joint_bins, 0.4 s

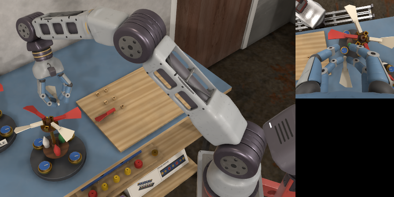R joints 20 43 67 13 91 -60, 871 -156 1034, -24 33 -91, 79 61 1, 22, tips 19 -19 147, 18 19 147, -18 10 144, -18 -10 144. Torso joints 390. Camera 484 620 1906, 8 -68 -73, -99 -12 0

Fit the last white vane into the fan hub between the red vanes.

121 102 166 156 84 215 45 128 128 128 128 128 128 128 128 128 128 128 128 128
